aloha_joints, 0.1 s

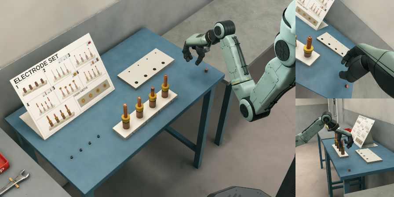R joints 28 9 119 15 -93 -19, 551 -175 151, 0 1 -100, 100 -7 0, 26, tips 19 33 148, 30 78 149, 8 78 150, -13 48 79. Torso joints 734. Base. Camera -164 1037 1402, 43 -52 -74, -77 -63 0
[0.495, 0.156, 2.071, 0.256, -1.627, -0.332, 0.23, 0.019, 0.033, 0.148, 0.030, 0.078, 0.149, 0.008, 0.078, 0.150, -0.013, 0.048, 0.079, 0.734, 0.000, 0.000, 0.000]

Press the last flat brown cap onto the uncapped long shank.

[0.605, 0.175, 1.989, 0.311, -1.588, -0.437, 0.23, 0.019, 0.033, 0.148, 0.030, 0.078, 0.149, 0.008, 0.078, 0.150, -0.013, 0.048, 0.080, 0.734, 0.000, 0.000, 0.000]
